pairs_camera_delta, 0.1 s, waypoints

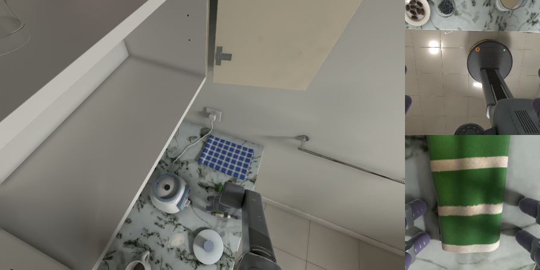R 100 351 885, 0 53 85, 98 16 -10, 109, tips 22 -64 176, 22 65 176, -22 64 175, -22 -65 176. L -8 563 -76, -1 53 85, 37 -78 50, 151, tips 22 88 176, 22 -88 176, -22 -88 176, -22 88 176. Camera 1852, 0 -53 -85

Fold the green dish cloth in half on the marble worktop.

R: position x=+1 y=-12 z=-16 rotation rx=-0.1 ry=-0.5 rz=+0.2 grip=-1 thumb thumb_x=+0 thumb_y=+0 thumb_z=+0 index index_x=+0 index_y=-1 index_z=+0 middle middle_x=+0 middle_y=-1 middle_z=+0 ring ring_x=+0 ring_y=+2 ring_z=+0 | L: position x=+0 y=+0 z=+0
